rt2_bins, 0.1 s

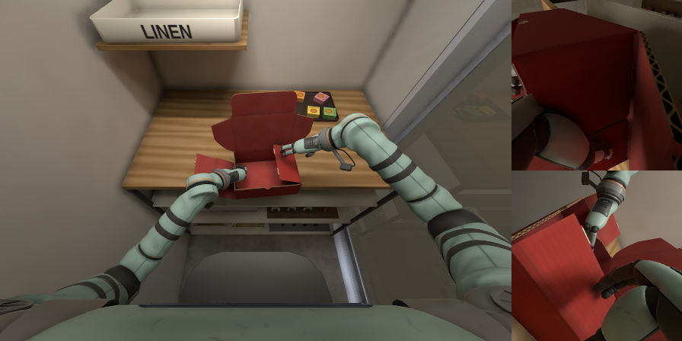R 473 -135 926, 38 8 -92, 0 100 9, 69, tips 12 -2 105, 17 79 105, 4 81 105. L 464 71 852, 78 15 -61, -15 99 5, 0, tips 12 -33 104, 17 -42 105, 4 -42 105. Base. Head 0 52. Camera 112 -1 1390, 54 0 -84, 0 -100 0

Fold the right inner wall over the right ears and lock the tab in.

0 129 131 122 121 120 136 39 128 129 128 128 126 128 128 126 128 128 128 128 128 128 128 255 128 128 128 128 128 128 128 128 128 128 128 128 128 128
